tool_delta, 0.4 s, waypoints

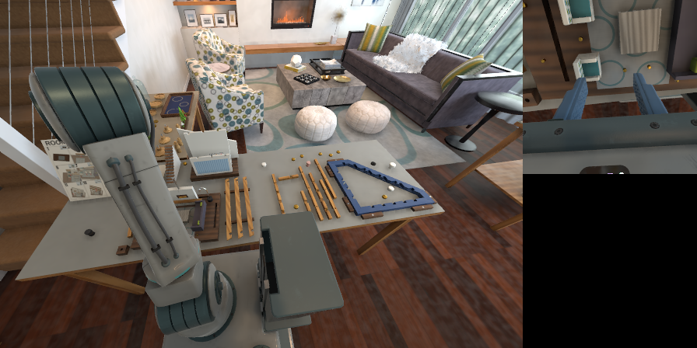R -389 627 319, 0 100 1, 99 0 11, 55. Base. Head -97 49. Camera 741, 0 75 66, 100 0 0

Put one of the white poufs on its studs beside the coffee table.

R500501500500500500500 B409500499
